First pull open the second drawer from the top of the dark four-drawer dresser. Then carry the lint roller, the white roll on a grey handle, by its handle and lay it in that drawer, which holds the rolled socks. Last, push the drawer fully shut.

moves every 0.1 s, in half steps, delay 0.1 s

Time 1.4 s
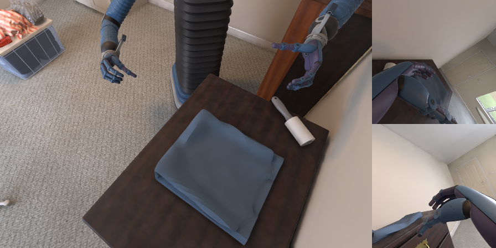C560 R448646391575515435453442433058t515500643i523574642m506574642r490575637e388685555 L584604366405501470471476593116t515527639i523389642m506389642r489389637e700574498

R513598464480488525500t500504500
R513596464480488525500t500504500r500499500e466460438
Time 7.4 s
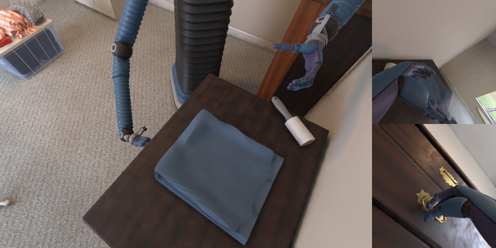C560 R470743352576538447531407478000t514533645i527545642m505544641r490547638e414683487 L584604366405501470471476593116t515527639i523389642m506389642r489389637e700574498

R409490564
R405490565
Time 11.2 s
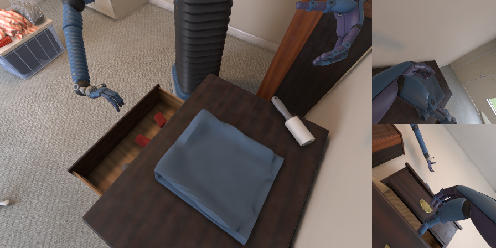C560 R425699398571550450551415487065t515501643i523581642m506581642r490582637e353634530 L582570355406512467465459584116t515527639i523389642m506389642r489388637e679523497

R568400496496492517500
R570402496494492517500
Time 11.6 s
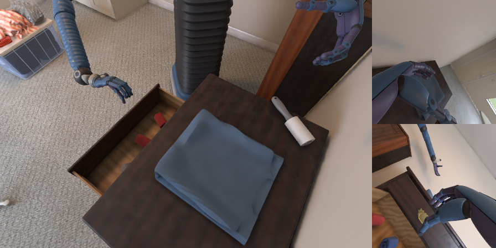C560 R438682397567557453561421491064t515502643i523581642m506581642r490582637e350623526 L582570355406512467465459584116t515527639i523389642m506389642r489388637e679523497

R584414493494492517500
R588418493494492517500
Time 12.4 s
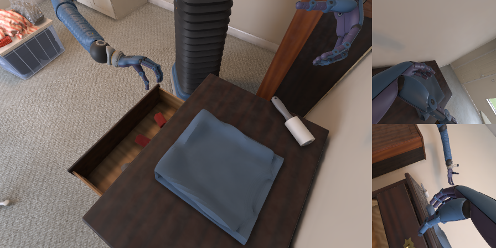C560 R476653392555571455580440505065t515501643i523581642m506581642r490582637e355623509 L582570355406513467465459584116t515527639i523389642m506389642r489388637e679523497

R613464485497492519500e569566411
R613470483495492519500e573548404
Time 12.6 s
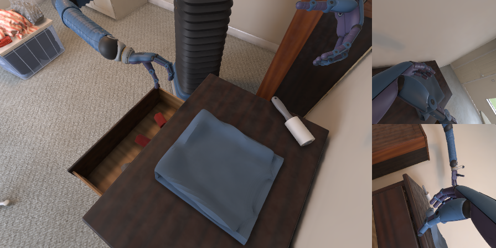C560 R487649390552573456583446508065t515501643i523581642m506581642r490582637e361630500 L582570355406513467465459584116t515527639i523389642m506389642r489388637e679523497

R613474483494494517500e574528402
R613482483494494517500
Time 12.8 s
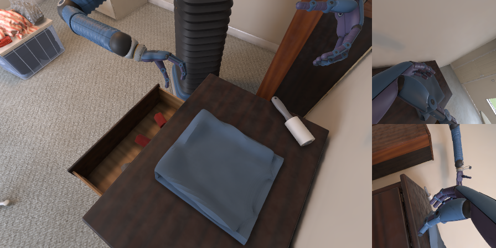C560 R502645387547577456588453513065t515501643i523581642m506581642r490582637e372636485 L582570355406512467465459584116t515527639i523389642m506389642r489388637e679523497

R615486483494492517500
R615490483494492517500
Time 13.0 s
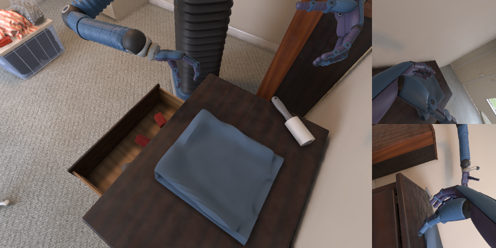C560 R511644386544578456589458514065t515501643i523581642m506581642r490582637e376636480 L582570355406512467465459584116t515527639i523389642m506389642r489388637e679522497

R617492482496494517500
R615492483496494517500
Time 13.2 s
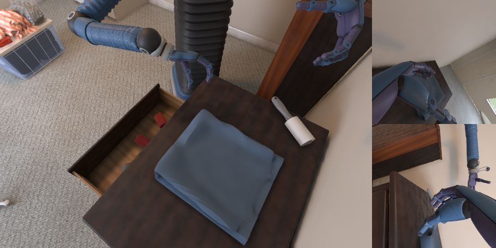C560 R523644383541580456591464518065t515501643i523581642m506581642r490582637e386638470 L582570355406512467465459584116t515527639i523389642m506389642r489388637e679522497

R615492485494492517500
R615490483494492517500
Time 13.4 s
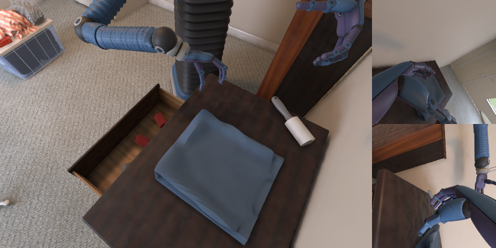C560 R538644381535582456593471521065t515501643i523581642m506581642r490582637e401638456 L582570355406512467465459584116t515527639i523389642m506389642r489388637e679522497

R617490482494494517500
R615492483494494517500
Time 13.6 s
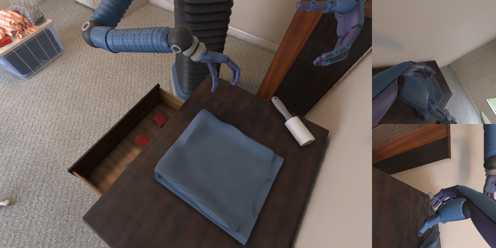C560 R550643378531584455594478524065t515501643i523581642m506581642r490582637e413637448 L582570355406512467465459584116t515527639i523389642m506389642r489388637e679522498

R615492483494492515500e614480436
R613492483494492515500
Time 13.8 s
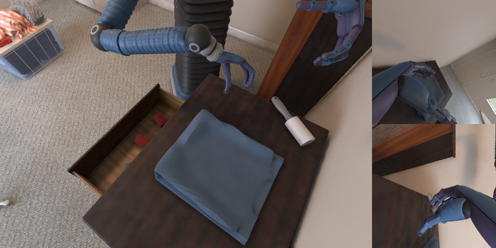C560 R559643377528585455595483526065t515501643i523581642m506581642r490582637e419637445 L582570355406512467465459584116t515527639i523389642m506389642r489388637e679522498

R613492483494494517500
R609494486496494517500
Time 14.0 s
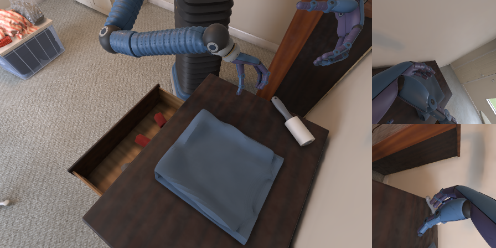C560 R571643374525585454595488529065t515501643i523581642m506581642r490582637e431634438 L582570355406512467465459584116t515527639i523389642m506389642r489388637e679522498

R605492484496494515500
R589492487496494513500
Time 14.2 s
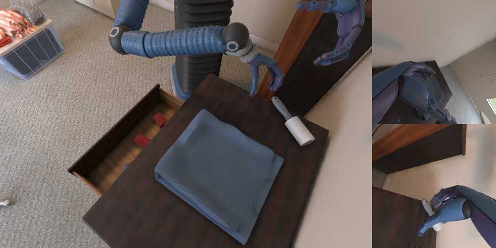C560 R583643372520586454595495532065t515501643i523581642m506581642r490582637e444631433 L582570355406512467465459584116t515527639i523389642m506389642r489388637e679522498

R571492489496494511500
R549494493497496507500
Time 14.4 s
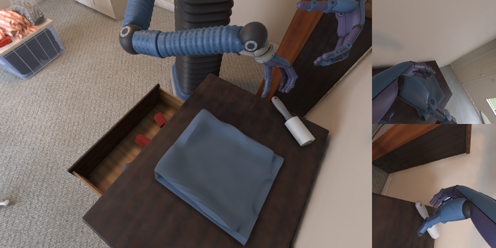C560 R595642370516587453594502534065t515501643i523581642m506581642r490582637e459626429 L583570355406512467465459584116t515527639i523389642m506389642r489388637e679522498

R534494497497498505500
R516496500
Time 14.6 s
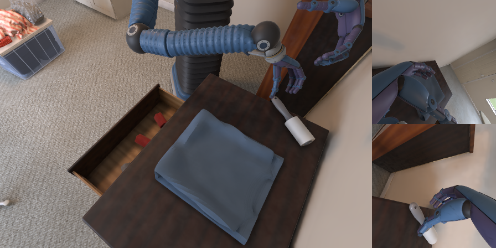C560 R599642369514587453593504535065t515501643i523581642m506581642r490582637e462625428 L583570355406512467465459584116t515527639i523389642m506389642r489388637e679522498

R504494501
L496496503
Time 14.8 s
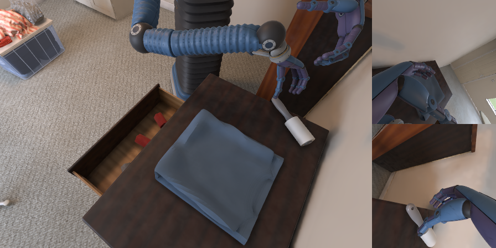C560 R601642369514587452593505536065t515501643i523581642m506581642r490582637e464624428 L583570355406512467465459584116t515527639i523389642m506389642r489388637e679522498

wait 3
L496496503
R496496501 L494494503
L492494503
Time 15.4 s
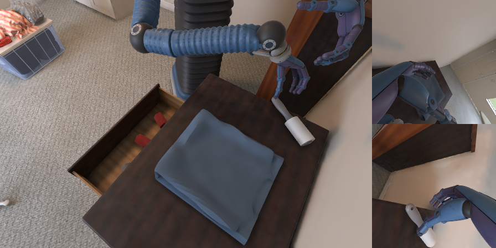C560 R601642369514586452593505536065t515501643i523581642m506581642r490582637e464624428 L583570355406512467465459584116t515527639i523389642m506389642r489388637e679522498

hold
hold
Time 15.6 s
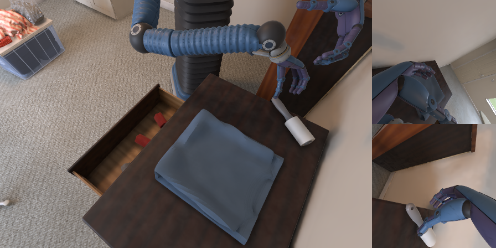C560 R601642369514586452593505536065t515501643i523581642m506581642r490582637e464624428 L582570355406512467465459584116t515527639i523389642m506389642r489388637e678521498

hold
R501514492t500503500i500496500m500497500r500497500
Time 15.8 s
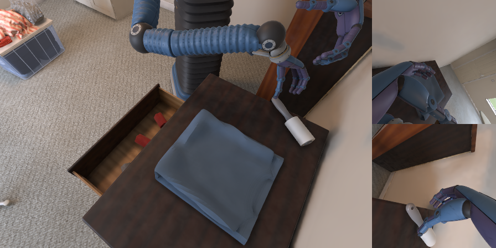C560 R601642369514586452593505536065t515501643i523581642m506581642r490582637e464625428 L582570355406512467465459584116t515527639i523389642m506389642r489388637e679522498

R504532483t500505501i500495500m500495500r500495500
R507546477i500495500r500495500
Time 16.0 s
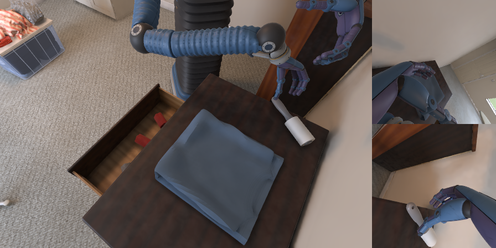C560 R602644368514586452593505536062t515502643i523579642m506580642r490581637e465625428 L582570355406512467465459584116t515527639i523389642m506389642r489388637e679521498

R508548474500502500500t500505501i500495500m500495500r500495500
R507542477t500504500i500495500m500495500r500495500
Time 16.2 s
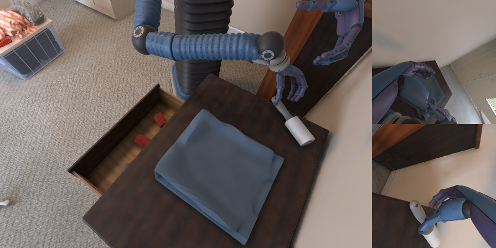C560 R603651364513587452593505535055t515506644i523575642m506576642r490577637e467628429 L582570355406512467465459584116t515527639i523389642m506389642r489388637e679522498

R503532481i500495500m500495500r500495500e514510502
R500522488t500504500i500495500m500495500r500495500
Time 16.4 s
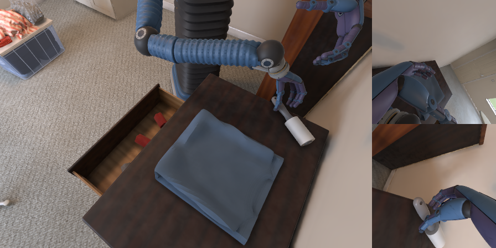C560 R603655362513587452594505535049t515509644i523572642m506572642r490573637e468629429 L582570355406512467465459584116t515527639i523389642m506389642r489388637e678521498

R499514492t500505500i500495500m500495500r500495500
R499506496t500505500i500495500m500495500r500495500
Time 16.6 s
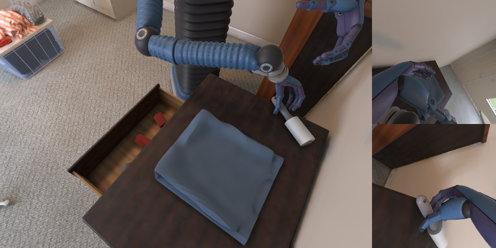C560 R604657361513587452594505535043t515511644i523569642m506569642r490570637e469630429 L582570355406512467465459584116t515527639i523389642m506389642r489388637e678522498

R500502498t500505500i500495500m500495500r500495500
R500500500t500505500i500495500m500495500r500495500
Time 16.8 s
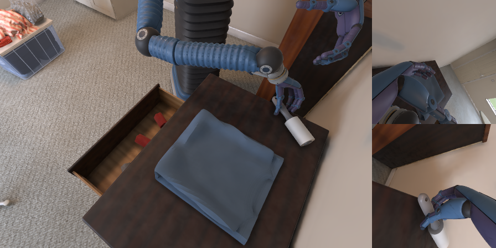C560 R604658360513587452594505535037t515515644i523566642m506567642r490568637e469630429 L582570355406512467465459584116t515527639i523389642m506389642r489388637e678521498

Rt500505500i500495500m500495500r500495500
R498498500t500499500i500495500m500501500r500495500
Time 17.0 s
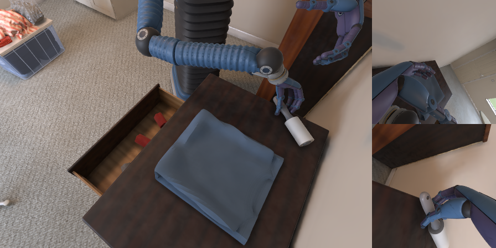C560 R604658360513587452594505535031t515518644i523563642m506565642r490564637e469630429 L582570355406512467465459584116t515527639i523389642m506389642r489388637e678522498

Ri500494500m500501500r500495500
Rt500507501i499496499m500497499r500495500
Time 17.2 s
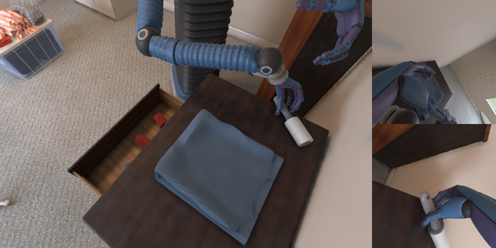C560 R604658360513587452594505535032t515516644i523560643m506565642r490561637e469630429 L582570355406512467465459584116t515527639i523389642m506389642r489388637e678522498

Rt501525500i499491496m500493498
Rt502539497i498486493m500489496r500496498
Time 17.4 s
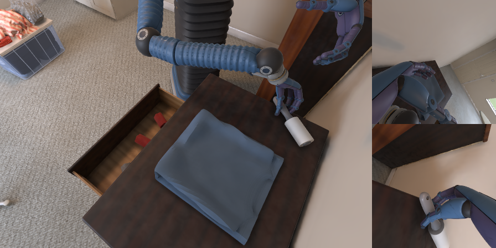C560 R604658360513587452594505535029t515518645i523560643m506564642r490559638e469630429 L582570355406512467465459584116t515527639i523389642m506389642r489388637e678522498

Rt502538496i498482492m500489496r500494498
Rt501535495i497478491m500486495r500493497
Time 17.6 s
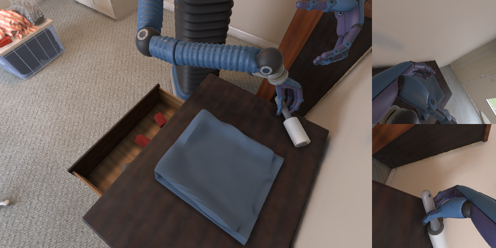C560 R604658360513587452594505535022t516526645i523561642m506564642r489559637e469630429 L582570355406512467465459584116t515527639i523389642m506389642r489388637e678522498

Rt501533495m500485494r500494498
Rr501494498
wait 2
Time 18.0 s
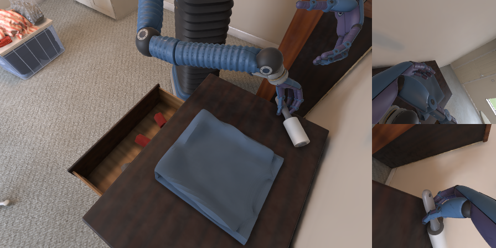C560 R604658360513586452594505535021t516526645i524561642m507564642r490558637e469630429 L582570355406512467465459584116t515527639i523389642m506389642r489388637e678522498

R498486502
R496474503
R494456501
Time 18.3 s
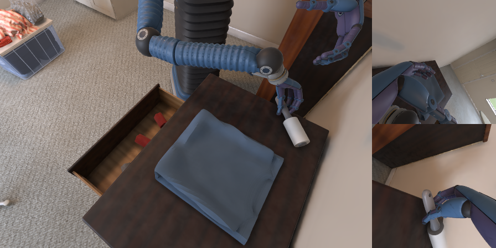C560 R604657360513587452594505535021t516526645i524561642m507564642r490558637e469629429 L582570355406512467465459584116t515527639i523389642m506389642r489388637e678522498

R488442502
R480432501
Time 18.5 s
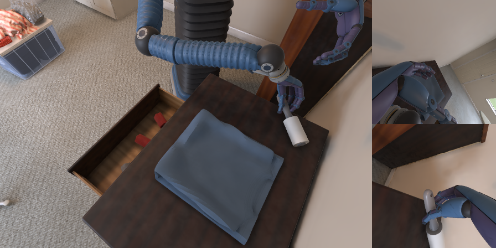C560 R603652360513587452594505535021t516527645i524561642m507564643r490558637e468627428 L582570355406512467465459584116t515527639i523389642m506389642r489388637e678522498

R472434502
R472446500
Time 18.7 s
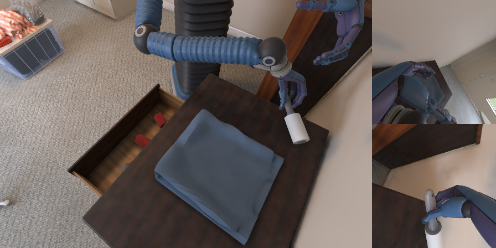C560 R601646360513587452594505535021t516527645i524561642m507564643r490558637e466624427 L582570355406512467465459584116t515527639i523389642m506389642r489388637e678522498

R478462499
R488478502
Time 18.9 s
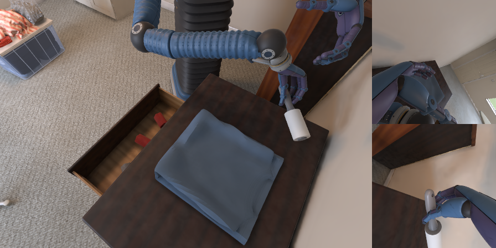C560 R599642360513587452594505535021t516527645i524561642m507564643r490558637e465623427 L582570355406512467465459584116t515527639i523389642m506389642r489388637e678522498

L498496502
hold
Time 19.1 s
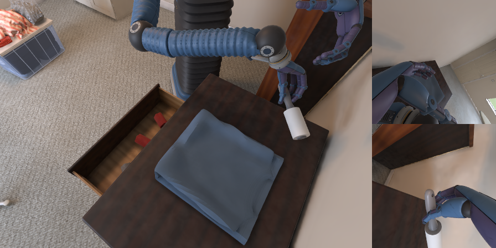C560 R598639360513587452594505535021t516527645i524561642m507564643r490558637e464622427 L582570355406512467465459584116t515527639i523389642m506389642r489388637e679522498

hold
R478496501
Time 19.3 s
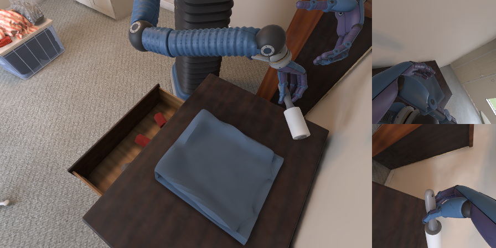C560 R598639360513587452594505535021t516527645i524561642m507564643r490558637e464622427 L582570355406512467465459584116t515527639i523389642m506389642r489388637e679522498

R454496501498500502500
R429496501499502504500
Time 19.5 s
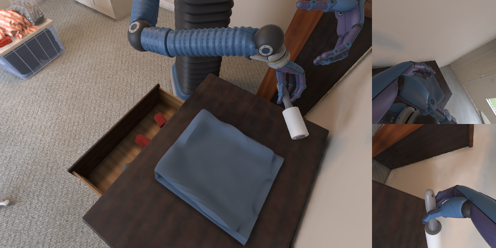C560 R593639360512587452594506535021t516527645i524561642m507564643r490558637e460622427 L582570355406512467465459584116t515527639i523389642m506389642r489388637e678522498

R415496503499502506500
R399496503497502509500 L496496503
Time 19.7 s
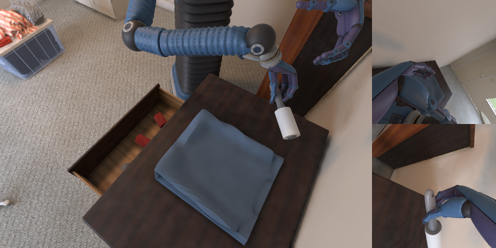C560 R587639360511587451594507534021t516527645i524561642m507564643r490558637e457622428 L582570355406512467465459584116t515527639i523389642m506389642r489388637e678521498

R393496502497502509500
R389496503499502508500
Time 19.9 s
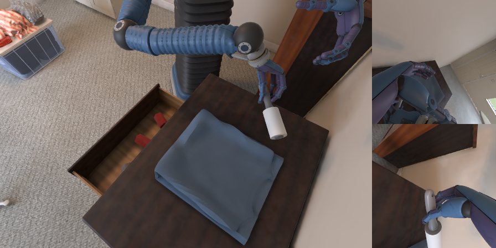C560 R573639360507586450594511533021t516527645i524561642m507564643r490558637e444621430 L582570355406512467465459584116t515527639i523389642m506389642r489388637e679522498

R389496503499502508500e420492520
R389496501499502508500m499484493e420490522 L498496502
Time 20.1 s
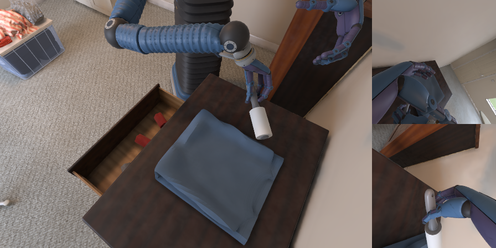C560 R564639360505586450594513533021t516527645i524561642m507564643r490558637e440621431 L582570355406512467465459584116t515527639i523389642m506389642r489388637e679522498

R389494501499504508500e421490526
R389498503499504508500
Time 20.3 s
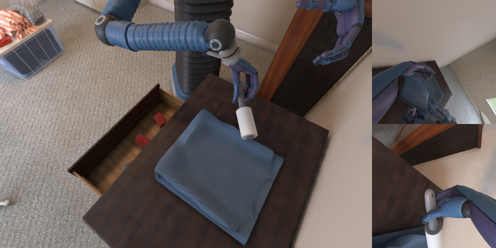C560 R550640360501586450593517531021t516527645i524560642m507564643r490558637e426619435 L582570355406512467465459584116t515527639i523389642m506389642r489388637e679522498

R389494503497502509500
R389496503497502509500
